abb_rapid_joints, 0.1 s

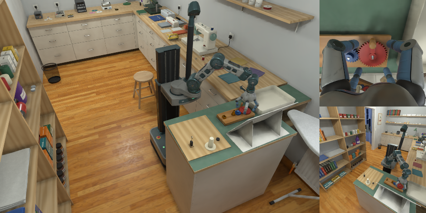R joints -25 -19 29 89 0 62 0, 518 371 948, 0 0 -100, 72 70 1, 104, tips 0 -62 157, 62 0 157, 0 61 157, -61 0 157. Torso joints 588. Base. Camera 1497 -742 2070, -72 28 -63, 39 92 -3
MoveAbsJ [-25.4,-18.8,28.7,89.2,0.0,61.7,-0.1], vmax, fine, tool0;
g_MoveTo 104.0;
Set_thumb [0.0,-61.7,157.1];
Set_index [61.6,0.0,157.1];
Set_middle [0.0,61.4,157.3];
Set_ring [-61.3,0.0,157.4];
Set_torso [587.7];
Set_base [0.0,0.0,0.0];

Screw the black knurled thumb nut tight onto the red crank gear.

MoveAbsJ [-25.5,-18.5,24.8,87.0,-0.2,66.7,-0.1], vmax, fine, tool0;
g_MoveTo 104.2;
Set_thumb [0.0,-62.0,157.1];
Set_index [62.0,0.0,157.1];
Set_middle [0.0,62.2,157.3];
Set_ring [-61.7,0.0,157.4];
